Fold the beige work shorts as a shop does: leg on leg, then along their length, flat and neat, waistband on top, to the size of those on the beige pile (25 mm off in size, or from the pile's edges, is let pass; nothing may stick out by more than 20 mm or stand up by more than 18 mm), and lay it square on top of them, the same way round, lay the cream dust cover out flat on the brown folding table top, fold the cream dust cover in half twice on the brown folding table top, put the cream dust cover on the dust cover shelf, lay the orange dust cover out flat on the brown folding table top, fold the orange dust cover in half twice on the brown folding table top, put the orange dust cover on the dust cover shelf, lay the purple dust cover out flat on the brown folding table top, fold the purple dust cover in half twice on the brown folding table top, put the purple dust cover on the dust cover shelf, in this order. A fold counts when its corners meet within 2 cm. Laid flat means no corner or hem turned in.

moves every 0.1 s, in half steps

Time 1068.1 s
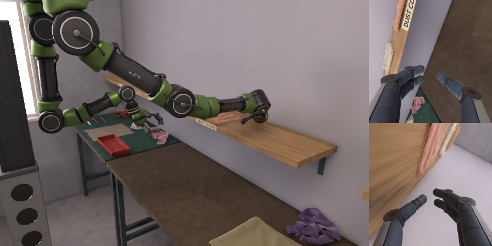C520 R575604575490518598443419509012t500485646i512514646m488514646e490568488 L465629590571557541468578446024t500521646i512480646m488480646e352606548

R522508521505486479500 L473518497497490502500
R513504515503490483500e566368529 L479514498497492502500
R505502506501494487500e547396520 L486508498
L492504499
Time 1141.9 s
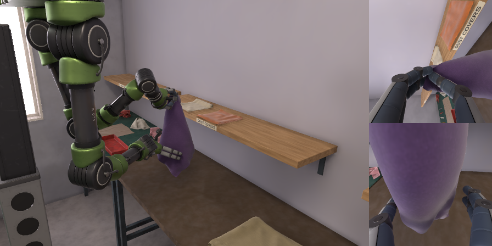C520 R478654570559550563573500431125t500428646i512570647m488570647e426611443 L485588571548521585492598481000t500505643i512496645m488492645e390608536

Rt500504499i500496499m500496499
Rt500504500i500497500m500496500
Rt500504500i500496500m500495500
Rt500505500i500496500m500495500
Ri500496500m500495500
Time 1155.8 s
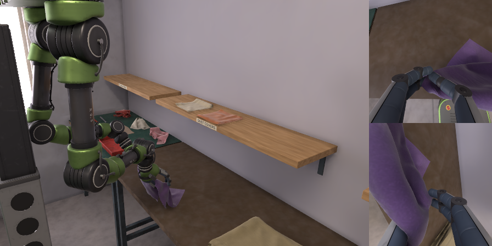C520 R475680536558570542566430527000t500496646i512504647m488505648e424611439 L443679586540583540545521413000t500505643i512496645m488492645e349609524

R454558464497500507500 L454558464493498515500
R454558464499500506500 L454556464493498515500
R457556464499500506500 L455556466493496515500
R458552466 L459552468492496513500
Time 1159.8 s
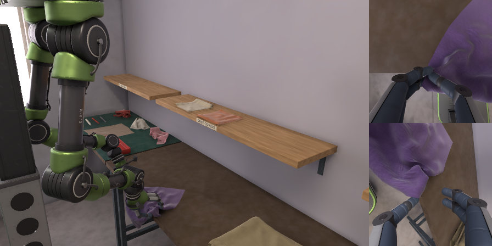C520 R465697512555572542571433523045t500469646i512530647m488530646e417607421 L429698575524591534544521413000t500505643i512496645m488492645e346608522

R533480474501508509500
R549464499501514514500
R562452521500518520500
R568446532498518524500
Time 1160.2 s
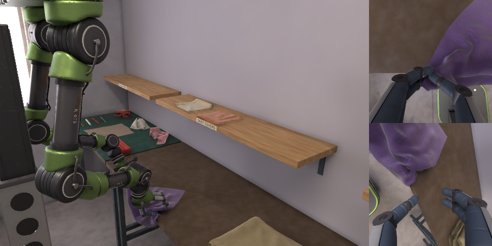C520 R471693510552576539576438518045t500469646i512530647m488530646e413607424 L429698575524591534545521413000t500505643i512496645m488492645e346608522

R570446536499518526500
R567446535498518524500
R549460524499514518500
hold
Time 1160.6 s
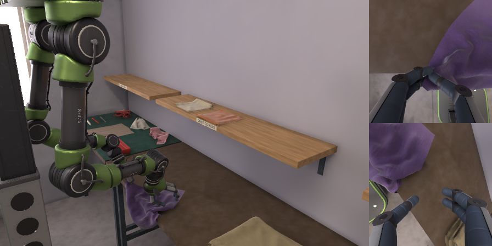C520 R482685515546582534585448511045t500469646i512530647m488530646e417610434 L429698575524591534544521413000t500505643i512496645m488492645e346608522

L499498498
R501496502
L499498498
hold
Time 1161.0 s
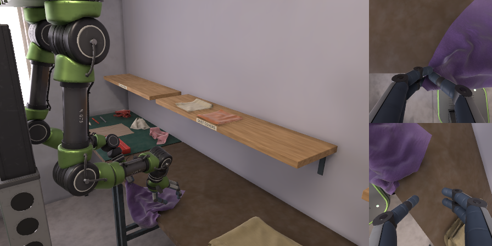C520 R483684516544583533586450510045t500469646i512530647m488530646e418610436 L429698575524591534544521413000t500505643i512496645m488492645e346608522

hold
hold
R500500500
hold
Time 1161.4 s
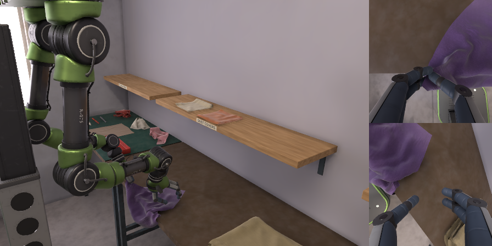C520 R483684516544583533586450510045t500469646i512530647m488530646e418610436 L429698575524591534544521413000t500505643i512496645m488492645e346608522

R500500500
hold
hold
hold
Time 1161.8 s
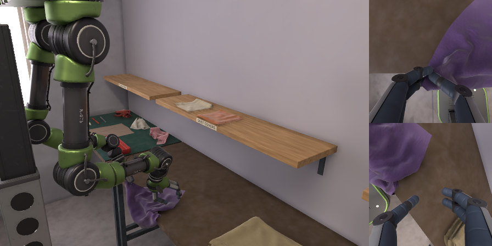C520 R483684516544583533586450510045t500469646i512530647m488530646e418610436 L429698575524591534544521413000t500505643i512496645m488492645e346608522

Re499506498 L499498498e498506497
Re499514498 Le495512496
R499498498e498524497 Le493522493
Re496534495 Le489530491
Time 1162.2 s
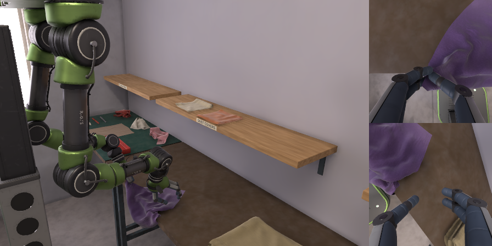C520 R483684516544583533586450510045t500469646i512530647m488530646e418612436 L429698575524591534544521413000t500505643i512496645m488492645e345609522

Re496542495 Le487538489
Re496548495 Le487544489
Re496552495 Le487548489
Re498554497 Le487550489
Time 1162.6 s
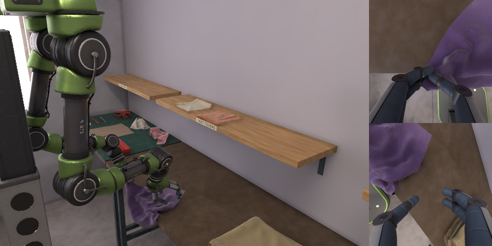C520 R483684516544583533586450510045t500469646i512530647m488530646e417619435 L429698575524591534544521413000t500505643i512496645m488492645e343615520

Re498554497 L500498500e489550491
Re499552498 Le490548493
Re500548500 Le491544491
Re500542500 Le493540493
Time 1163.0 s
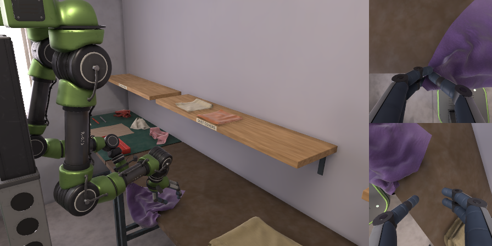C520 R483684516544583533586450510045t500469646i512530647m488530646e417627434 L429698575524591534545521413000t500505643i512496645m488492645e342623519

R498502501e501536502 Le495532496
Re501526502 L500500500
hold
hold
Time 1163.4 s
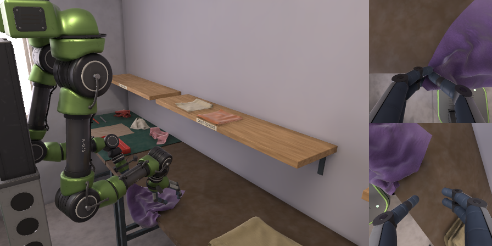C520 R483684516544583533586450510045t500469646i512530647m488530646e417632435 L429698575524591534544521413000t500505643i512496645m488492645e341627518

R499500498
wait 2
R503504532499506506500
R507510567498510514500
R512514598497516520500
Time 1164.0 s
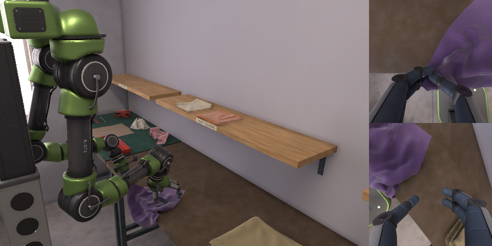C520 R483685520543584532587452508045t500469646i512530647m488530646e420633437 L429698575524591534544521413000t500505643i512496645m488492645e341628518

R513518609496516522500
R512518612496518525500
R511518613496518525500
R509516612498518524500
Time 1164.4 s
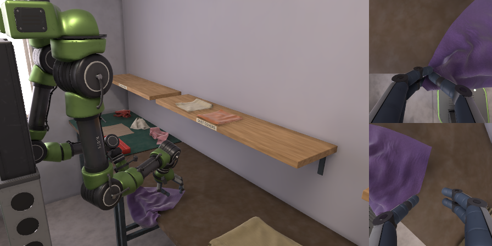C520 R485688537535590526593464501045t500469646i512530647m488530646e432633453 L429698575524591534544521413000t500505643i512496645m488492645e341628518

R511514611498518524500
R510514609498518524500
R511514611498518524500
R511514611498518524500
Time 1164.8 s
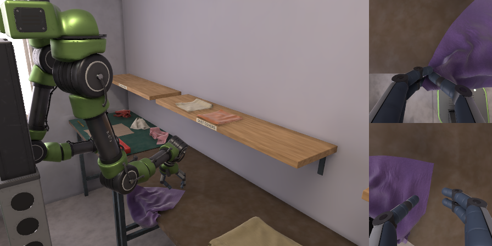C520 R487691555525594521597476492045t500469646i512530647m488530646e442629469 L429698575524591534544521413000t500505643i512496645m488492645e341628518

R510514606498516521500
R506508577499512516500
hold
hold
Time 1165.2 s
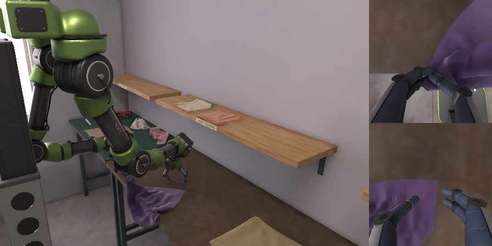C520 R488693568518597518598485485045t500469646i512530647m488530646e450623483 L429698575524591534544521413000t500505643i512496645m488492645e341628518

hold
hold
L499500498
hold
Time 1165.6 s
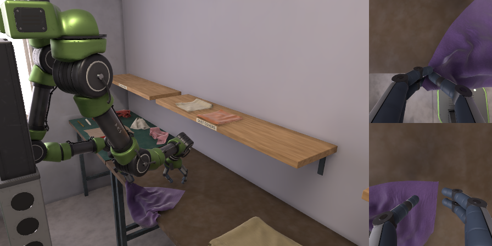C520 R488693569517597519598486484045t500469646i512530647m488530646e451623484 L429698575524591534544521413000t500505643i512496645m488492645e341628518

hold
R497520502499504506500
R492540506498508511500
R489556508496512515500
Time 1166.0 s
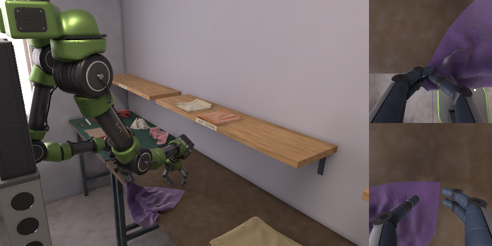C520 R488697570514597517598489482045t500469646i512530647m488530646e451622485 L429698575524591534545521413000t500505643i512496645m488492645e341628518

R488558511497512517500
R490550507498510511500
R494538505
R496528501
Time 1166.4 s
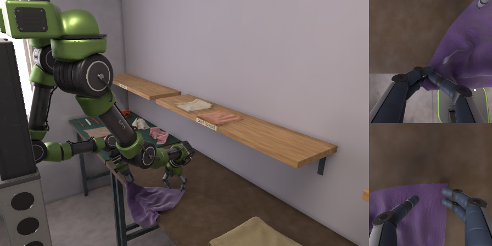C520 R486705571509598515597494477045t500469646i512530647m488530646e455618490 L429698575524591534544521413000t500505643i512496645m488492645e341628518

R496522498
R499520498
R500518497
R502514499
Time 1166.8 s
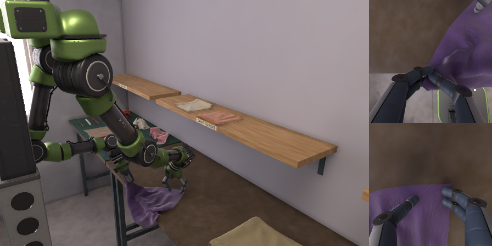C520 R486708571509598516597495477045t500469645i512530647m488530646e456617491 L429698575524591534544521413000t500505643i512496645m488492645e341628518

hold
hold
hold
hold
